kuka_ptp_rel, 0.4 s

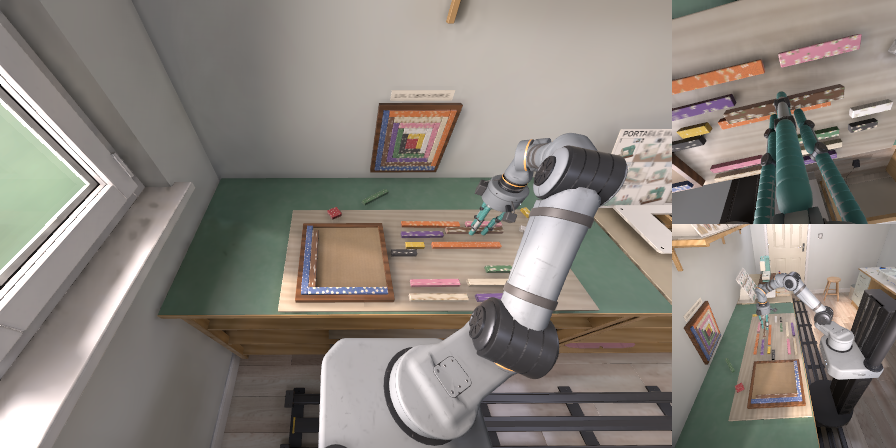R joints 62 -37 41 80 -18 69 -74, 527 -320 874, 1 0 -100, 50 -86 0, 32. Torso joints 690. Base. Head 0 50. Camera 17 168 1519, 64 0 -77, 0 -100 0

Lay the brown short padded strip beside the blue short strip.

PTP_REL {A1 1.56, A2 -12.77, A3 -11.69, A4 21.32, A5 3.82, A6 -11.72, A7 14.73}
GRIP(24.7)
